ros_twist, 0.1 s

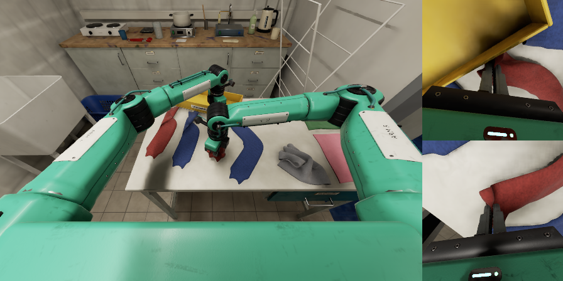R 466 -23 915, 1 0 -100, 88 -47 1, 4. L 723 -29 915, -1 0 -100, -90 -44 1, 4. Base. Head 0 52. Camera 132 -1 1425, 62 0 -79, 0 -100 0

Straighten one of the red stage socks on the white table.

right_twist: {linear: {x: -0.018, y: -0.002, z: -0.030}, angular: {x: 0.00, y: 0.00, z: 0.00}}
right_gripper: {position: 0.001}
left_twist: {linear: {x: -0.014, y: 0.006, z: -0.042}, angular: {x: 0.00, y: 0.00, z: 0.00}}
left_gripper: {position: 0.001}
cmd_vel: {linear: {x: 0.000, y: 0.000}, angular: {z: 0.00}}
head: {pan: 0.00, tilt: 0.00}
